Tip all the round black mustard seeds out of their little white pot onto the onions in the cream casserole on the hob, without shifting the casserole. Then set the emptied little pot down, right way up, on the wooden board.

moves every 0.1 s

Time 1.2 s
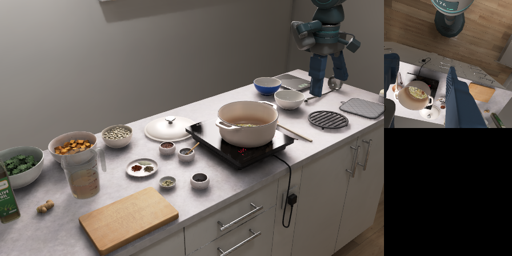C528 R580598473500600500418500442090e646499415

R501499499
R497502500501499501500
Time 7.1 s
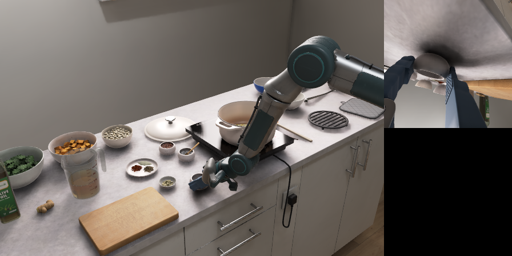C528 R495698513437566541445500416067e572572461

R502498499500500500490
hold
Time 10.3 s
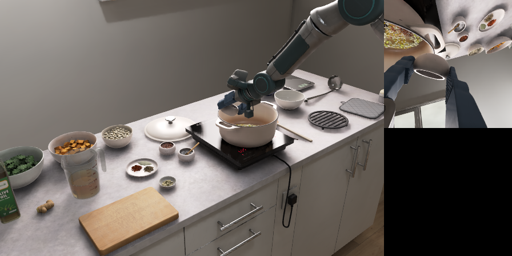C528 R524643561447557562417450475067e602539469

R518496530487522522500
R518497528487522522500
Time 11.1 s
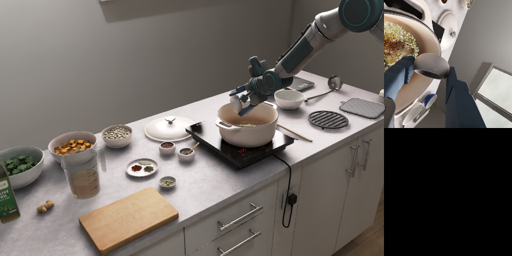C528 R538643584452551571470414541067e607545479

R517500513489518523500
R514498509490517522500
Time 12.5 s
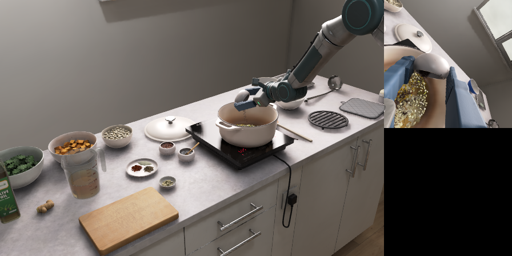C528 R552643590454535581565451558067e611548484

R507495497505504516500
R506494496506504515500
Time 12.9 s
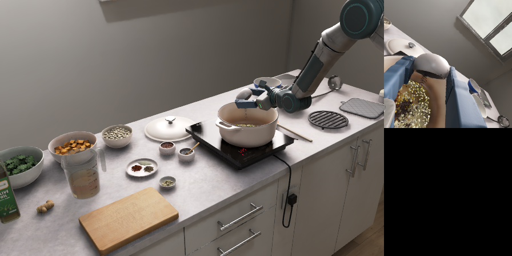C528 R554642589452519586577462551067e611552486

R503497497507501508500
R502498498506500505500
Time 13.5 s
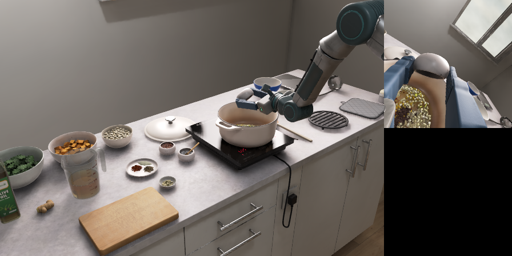C528 R555641589452509587581466548067e610556488

hold
R500498499
R499498499
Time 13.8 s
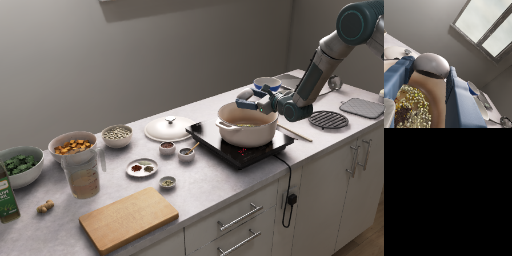C528 R555641589452509587581466548067e610556488

hold
hold
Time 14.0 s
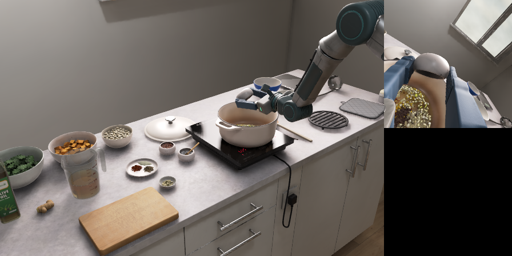C528 R554641589452509587581466548067e610556488

R500498498
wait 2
R500499499502499493500
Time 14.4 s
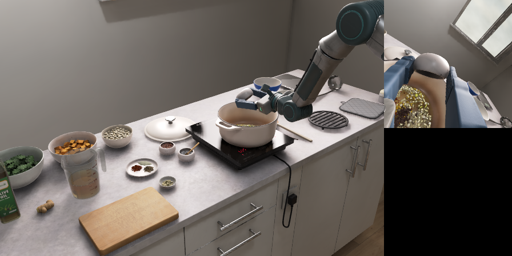C528 R554641589452509587581466548067e610556488

R500499499504498485500
R501499499506497476500
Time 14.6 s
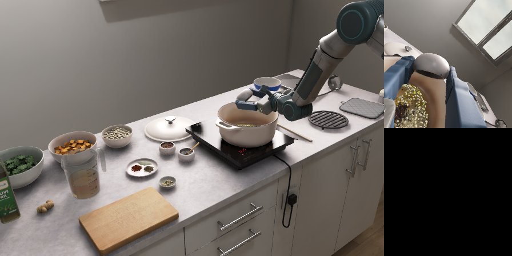C528 R554642589452511587576456548067e610555487

R501499498508496470500
R500499498509494465500
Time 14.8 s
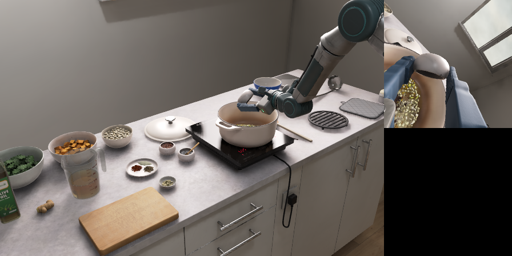C528 R555642589452516586564439547067e610553486

R500500498508492462500
R500500498508490460500
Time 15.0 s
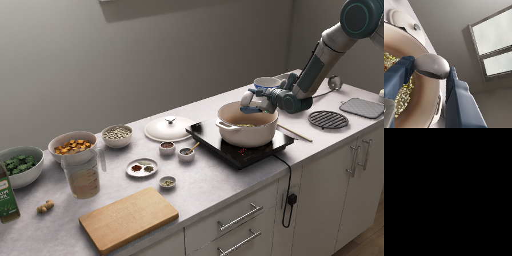C528 R554642588453523585542421545067e611550485

R499500497507488460500
R496499494507486461500
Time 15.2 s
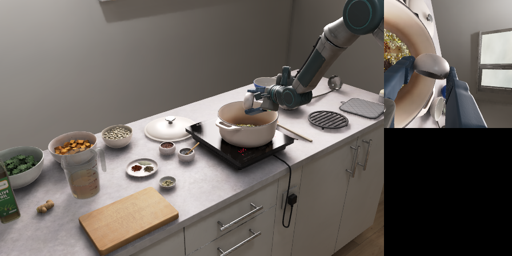C528 R554643588454531583514410542067e612547484

R492498490507484463500
R486497483507482464500
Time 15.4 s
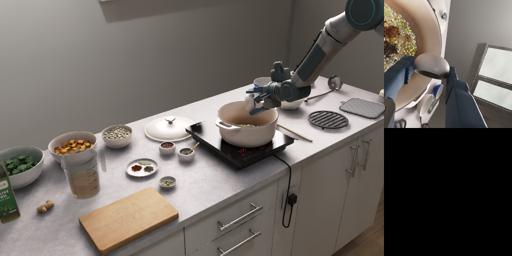C528 R553643587454539580485408536067e612545482

R480496477507480464500
R473495471507477466500
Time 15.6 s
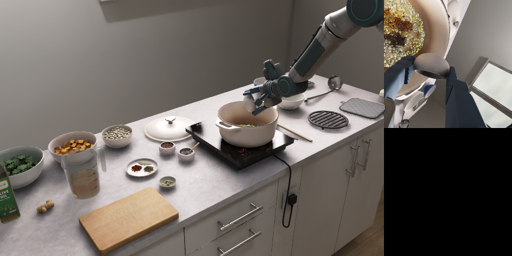C528 R549642582454546576457414527067e611542479

R468496465507475468500
R461496459508473470500
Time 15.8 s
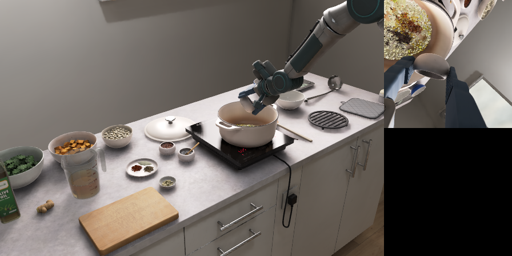C528 R543642575453553571435425513067e609539475

R456496454508472472500
R453497452509472476500
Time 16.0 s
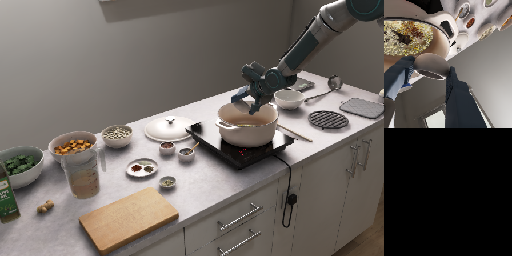C528 R534641566451558565420440494067e606536471

R453499451509473480500
R453501451509475484500
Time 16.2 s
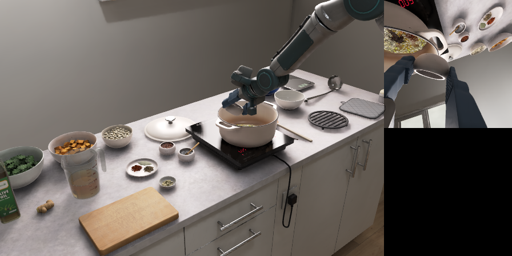C528 R525641556448562559415453474067e603535466

R453501451510476486500
R453503451510477488500
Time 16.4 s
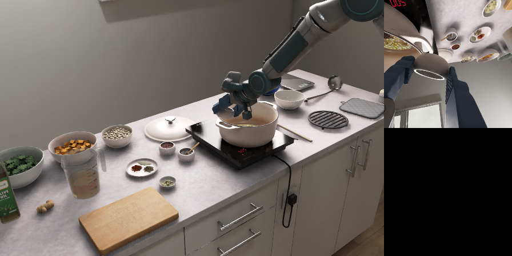C528 R518642548446563556416462462067e599535462

R454505451509478490500
R454507451509479491500
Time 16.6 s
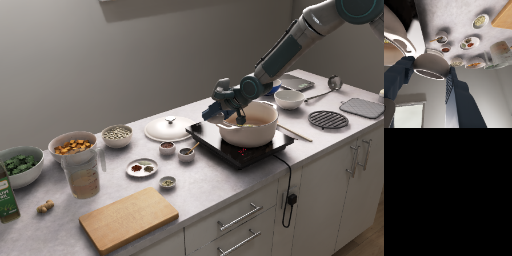C528 R506643536442564550422475442067e594536459

R454508451509480492500
R454509452509481493500
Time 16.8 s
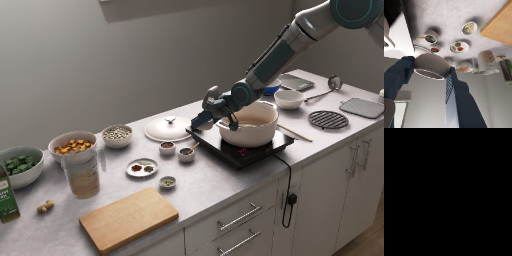C528 R496645526439564546430484430067e590537455

R455511452508481494500
R456513453508481494500
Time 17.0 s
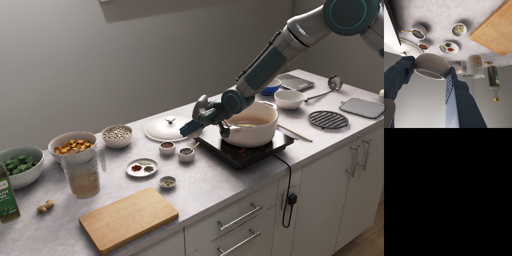C528 R487648516436564542440491421067e585540452

R457516453507483495500
R457519453504486497500
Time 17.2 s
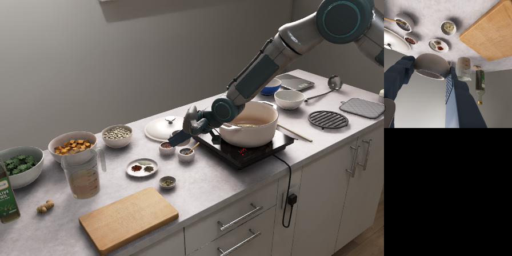C528 R478651506434565537450498413067e580544448

R458521454502489499500
R459524455500491500500
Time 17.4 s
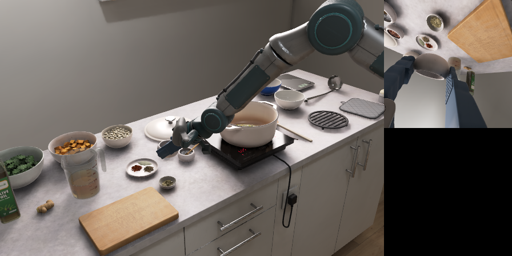C528 R469656496432565533457501410067e575549445

R461528457499492500500
R463533459499493500500
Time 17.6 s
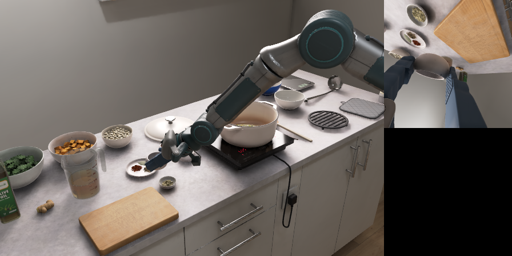C528 R460662487430566529463500407067e570555442

R466537462500494500500
R472540468500495500500
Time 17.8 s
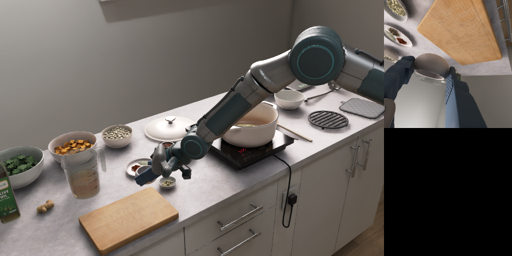C528 R453670479429566525467500406067e565563439

R479541475500496501500
R487537484
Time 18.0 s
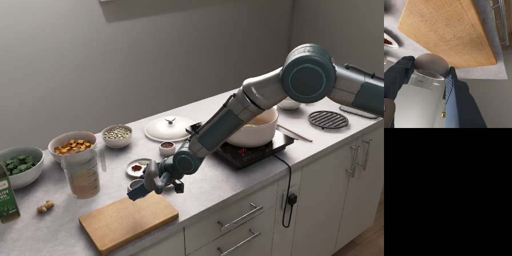C528 R448679473429566523470501405067e561572437

R494531491499499501500
R498523496
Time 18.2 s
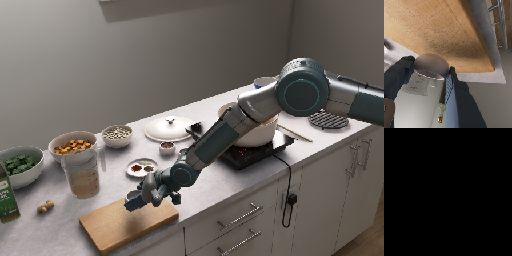C528 R446686471428566522471500404067e559578436

R501517498
R502511499
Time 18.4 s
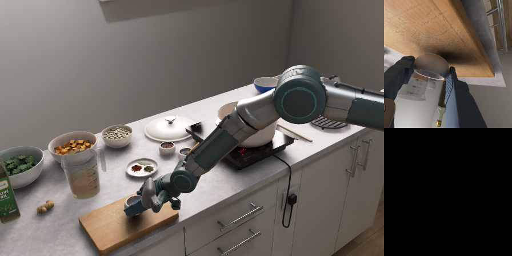C528 R445690471428566522471500404067e558582436

R501505500
R502503500
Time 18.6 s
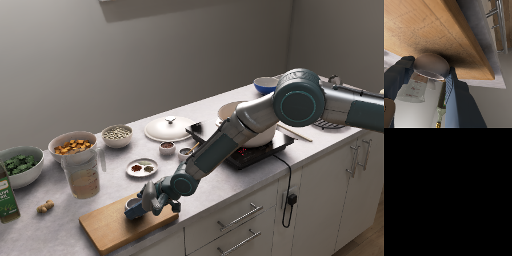C528 R445692471428566522471500404067e558584436

R502502500
hold
